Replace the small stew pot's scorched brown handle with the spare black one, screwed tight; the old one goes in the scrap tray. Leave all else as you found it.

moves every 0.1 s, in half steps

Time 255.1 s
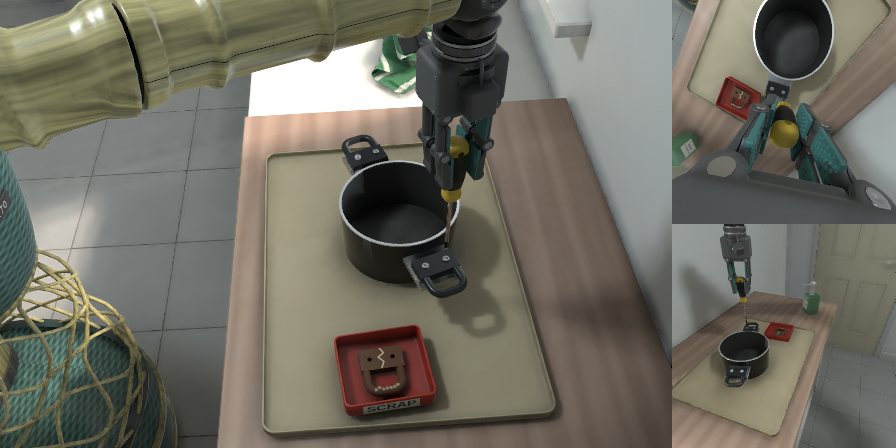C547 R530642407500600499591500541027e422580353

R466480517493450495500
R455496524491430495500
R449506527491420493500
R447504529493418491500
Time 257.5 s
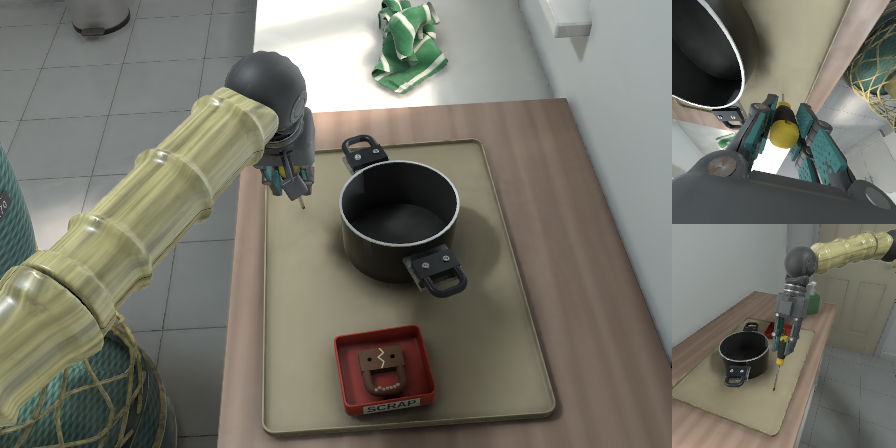C547 R480672433501591541400500504027e417616307

R499528460484500500500
R498540452478500501500
R498554452472500504500
R498562452470500502500
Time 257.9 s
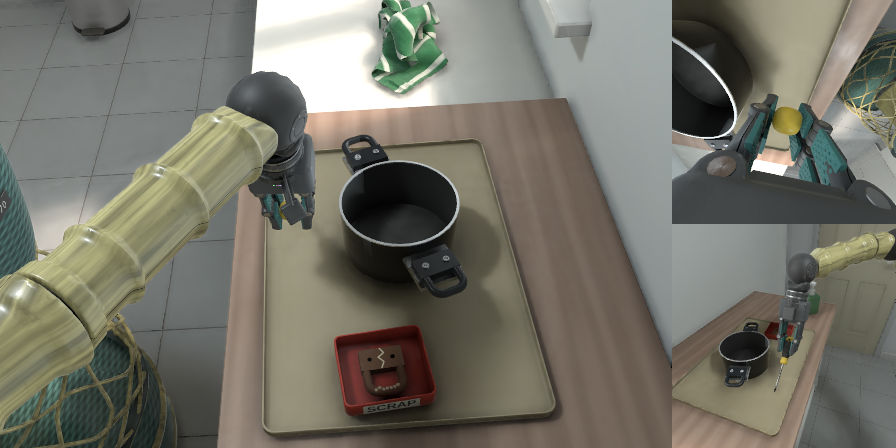C547 R480680423501596528400500504028e415615306

R499568458470500502500
R498568466470500502500
R499562476474500501500
R498552486480500501500
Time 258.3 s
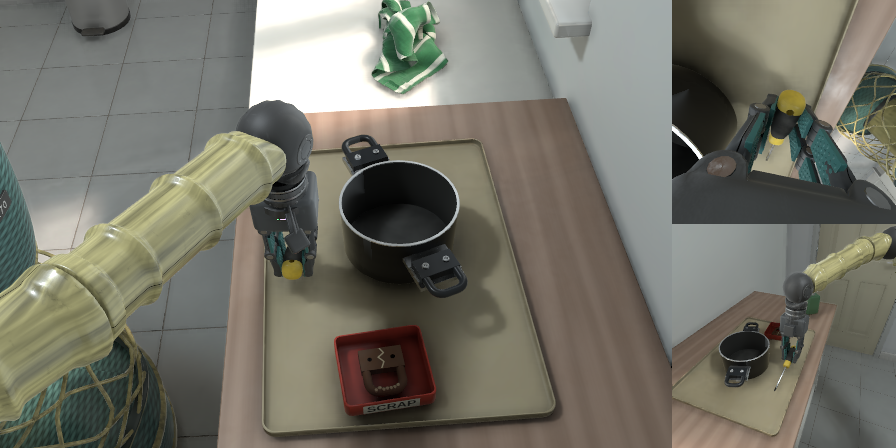C547 R479694415500600508400499504027e418614310

R499538492486500500500
R499526496488500500500
R500512500
hold
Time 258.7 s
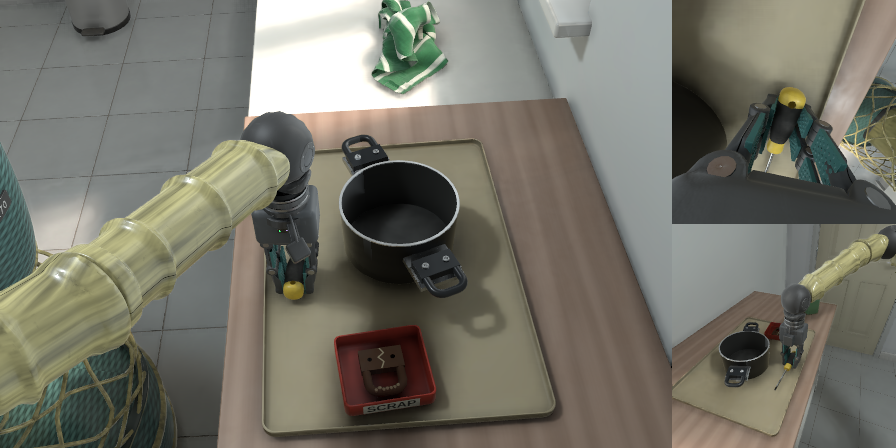C547 R479700414500600500400500504027e421613313

R500500500
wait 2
R500500500498500500500
R500500500500500500512
hold
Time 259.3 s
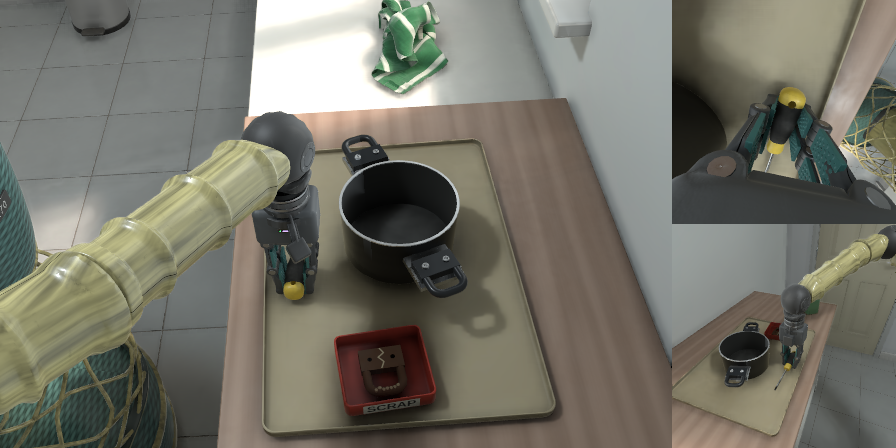C547 R479700414500600500400500504027e421613313

hold
hold
R500494502
R500482500
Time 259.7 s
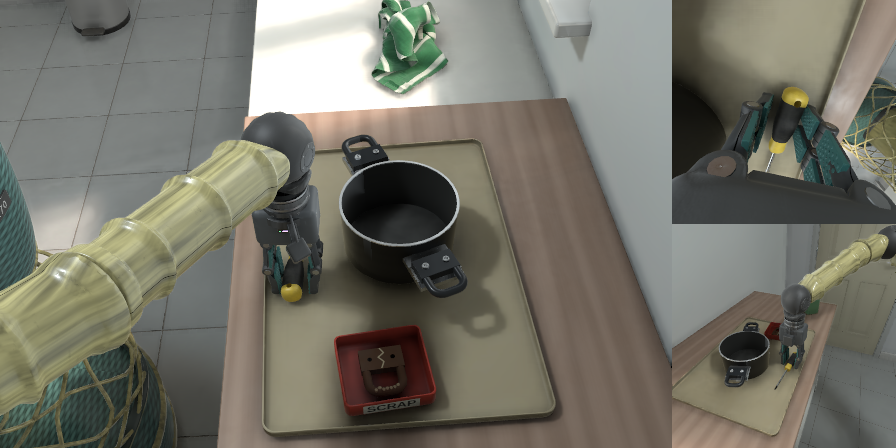C547 R479700414500600500400500504039e421613313

R498460498
R497432494e481478492
R491416481498500500540e469474482
R483414460498500500540
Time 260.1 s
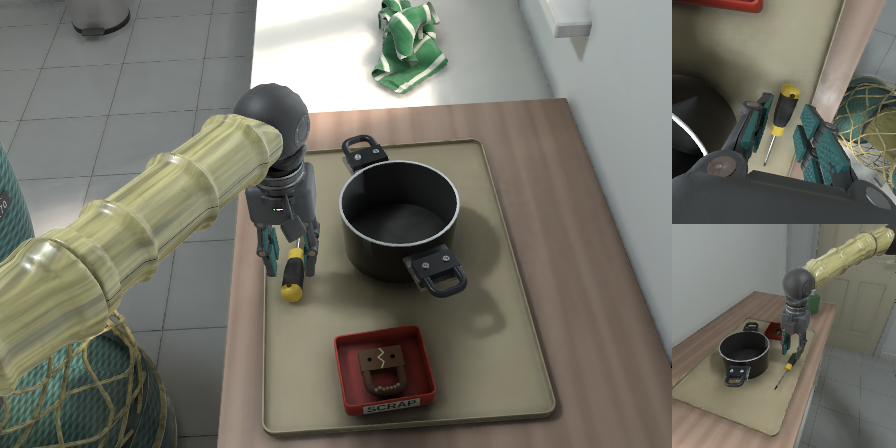C547 R479687412500600500400500504040e416609311

R474418441500500500540
R470424425
R468434422
R470440425
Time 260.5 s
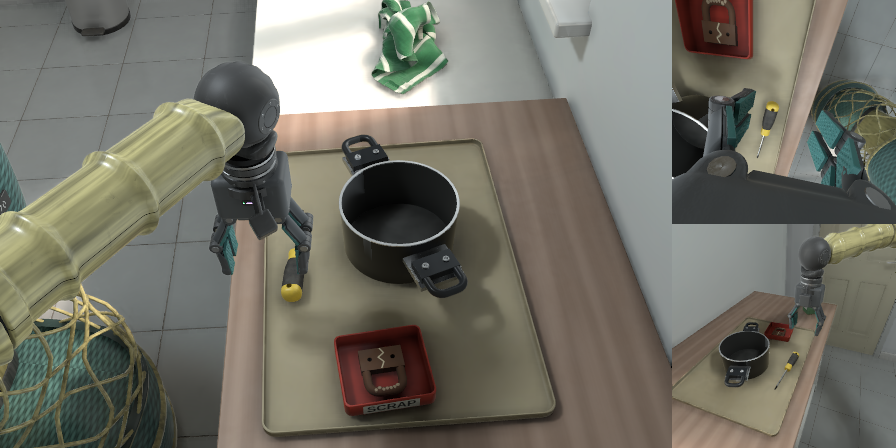C547 R472670397501600500400501504080e401605300

R476452441
R485470460
R491486479
R497494494
